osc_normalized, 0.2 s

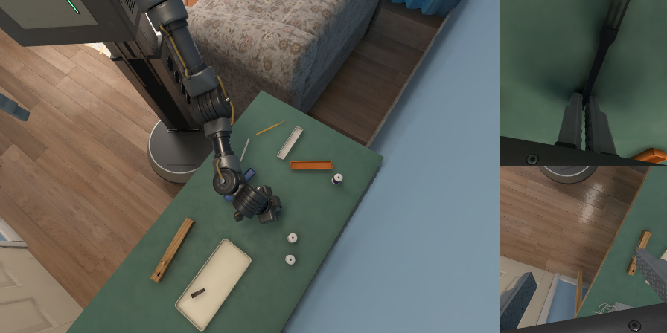R 456 21 1299, 0 0 -100, 0 100 0, 110. L 549 575 817, -8 37 -93, -98 -20 0, 6. Camera 702 551 1671, -34 -7 -94, -1 100 -7

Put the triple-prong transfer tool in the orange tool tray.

[0.000, 0.000, 0.000, 0.000, 0.000, 0.000, -1.00, -0.068, 0.101, 0.145, 0.011, -0.005, -0.028, 1.00]
